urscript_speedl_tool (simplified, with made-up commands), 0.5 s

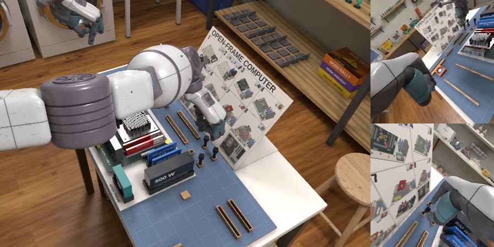R 139 831 704, -1 100 0, 72 0 -70, 15, tips 21 33 153, 23 83 155, 9 54 93. L -287 742 1039, 0 100 1, -100 0 -9, 0, tips 30 -54 100, 26 -60 154, 8 -54 93. Camera 926, 6 75 66, 100 -8 0

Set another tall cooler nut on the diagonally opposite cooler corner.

right: speedl(in_tool([0.001, 0.000, 0.050, 0.00, 0.00, 0.00]), a=5)
right: rq_move(221)
right: set_thumb([0.000, 0.000, 0.000])
right: set_index([0.000, 0.000, 0.000])
right: set_middle([0.000, 0.000, 0.000])
left: speedl(in_tool([0.000, 0.000, 0.000, 0.00, 0.00, 0.00]), a=5)
left: rq_move(255)
left: set_thumb([0.000, 0.000, 0.000])
left: set_index([0.000, 0.000, 0.000])
left: set_middle([0.000, 0.000, 0.000])
